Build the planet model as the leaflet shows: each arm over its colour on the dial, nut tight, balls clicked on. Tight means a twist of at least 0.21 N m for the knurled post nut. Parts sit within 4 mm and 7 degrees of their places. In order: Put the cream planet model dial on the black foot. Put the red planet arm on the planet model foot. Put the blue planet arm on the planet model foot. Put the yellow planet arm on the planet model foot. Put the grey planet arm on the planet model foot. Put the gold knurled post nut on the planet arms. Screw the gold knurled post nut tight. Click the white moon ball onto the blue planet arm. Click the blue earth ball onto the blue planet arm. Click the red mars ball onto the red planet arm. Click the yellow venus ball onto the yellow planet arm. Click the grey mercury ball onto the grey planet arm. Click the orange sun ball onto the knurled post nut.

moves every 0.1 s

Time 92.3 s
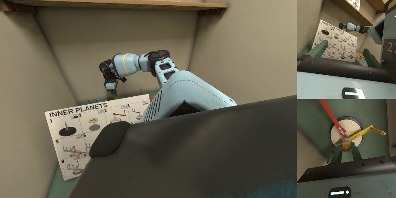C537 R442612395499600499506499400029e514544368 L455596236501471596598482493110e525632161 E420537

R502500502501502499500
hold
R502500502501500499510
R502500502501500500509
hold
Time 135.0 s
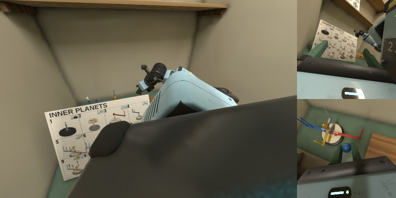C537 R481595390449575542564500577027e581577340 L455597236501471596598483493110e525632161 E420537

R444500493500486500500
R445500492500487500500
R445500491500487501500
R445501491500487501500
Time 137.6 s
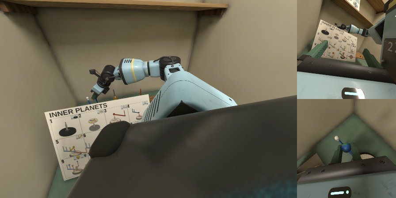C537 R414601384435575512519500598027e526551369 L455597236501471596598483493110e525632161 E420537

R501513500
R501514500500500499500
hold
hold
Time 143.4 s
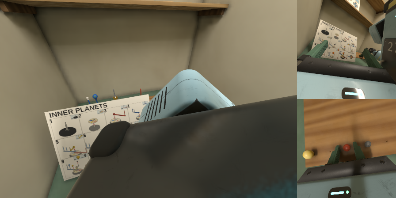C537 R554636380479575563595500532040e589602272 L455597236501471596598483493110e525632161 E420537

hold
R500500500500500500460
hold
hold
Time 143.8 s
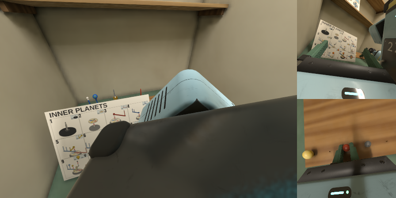C537 R554636380479575563595500532020e589603272 L455597236501471596598483493110e525632161 E420537

hold
R500497500
R500485500
R500470501
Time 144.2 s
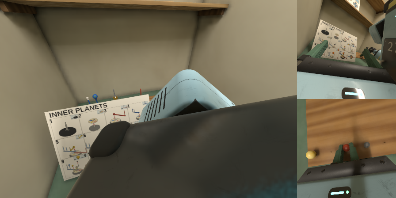C537 R554632380479575563595500532019e590602273 L455597236501471596598483493110e525632161 E420537

R499457503
R496449506
R491447513500499500500
R485450520500498500500
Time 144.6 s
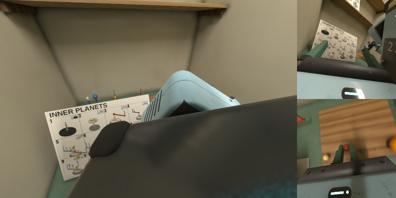C537 R551610384479575562594500533019e596593282 L455597236501471596598483493110e525632162 E420537

R477459527500497500500
R470469532501496501500
R463481534501495500500
R456491533500494500500
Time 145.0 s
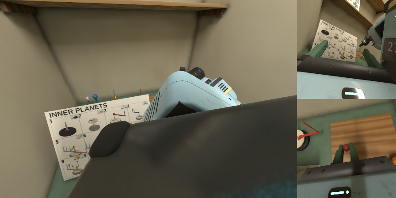C537 R536598397474575561592500540019e597586305 L455597236501471596598483493110e525632161 E420537

R451497528500494500500
R449499523501494500500
R447500516501494500500
R445500511500494500500
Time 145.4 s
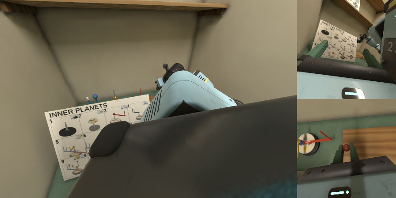C537 R514598406469575558588500548019e589584326 L455597236501471596598483493110e525632161 E420537

R444500505500494500500e477493537
R445500500500494500500e477490534
R454500496501495500500
R466500495500497501500
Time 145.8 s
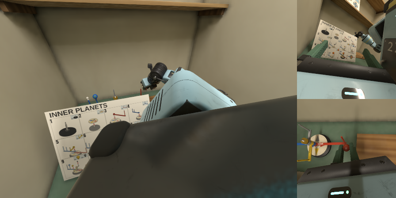C537 R492598405464575556584499554019e579580341 L455597236501471596598482493110e525632161 E420537

R482500497500498501500
hold
R500500500
hold
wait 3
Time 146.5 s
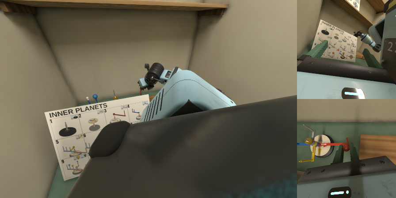C537 R489598405463575555583500556019e576580343 L455597236501471596598482493110e525632161 E420537

R496501507
R491502515
R489503519
R490503518
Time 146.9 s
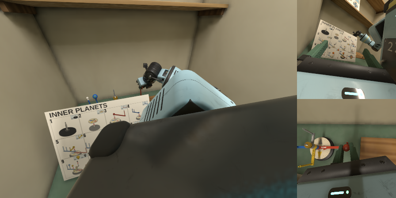C537 R486599410463575555583500555019e573579347 L455597236501471596598482493110e525632161 E420537

R493504512
R496505507
R498507503
R500509501
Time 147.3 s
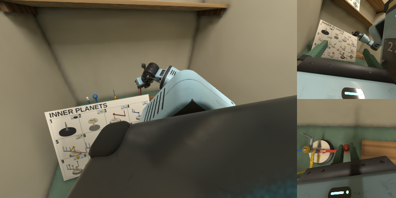C537 R484601414463575555583500555019e571578349 L455597236501471596598483493110e525632161 E420537

R501511499
R501511499
R501512499
hold
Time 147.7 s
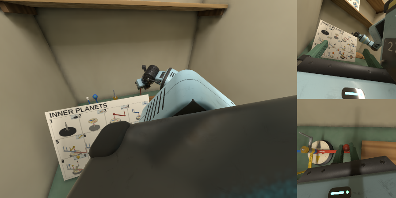C537 R484602415462573557583500555019e571580348 L455597236501471596598483493110e525632162 E420537

hold
hold
R501512499
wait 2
R500509499
R500505499
R500501499
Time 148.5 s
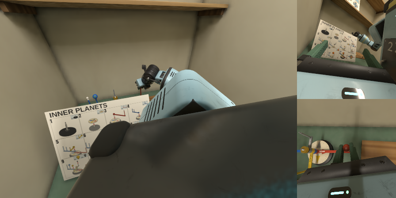C537 R484602414463574556583500555019e571579348 L455597236501471596598482493110e525632161 E420537

R500498499
R500497499
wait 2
R500499499
R500500499501500500521
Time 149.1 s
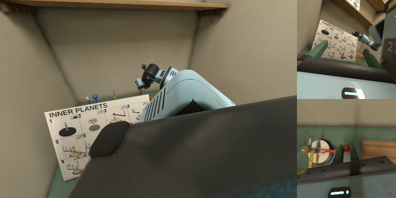C537 R484602414463575555583501555019e571579348 L455596236502471596598483493110e525632161 E420537

hold
R500500499500500499500
hold
R502499499
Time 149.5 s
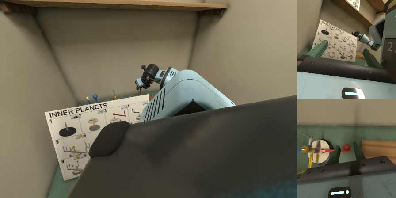C537 R484602414464575555583500555040e571579349 L455597236501471596598483493110e525632161 E420537

R508491490e509498494
R516484479500499500500
R528483473500495500500
R537487471499490500506
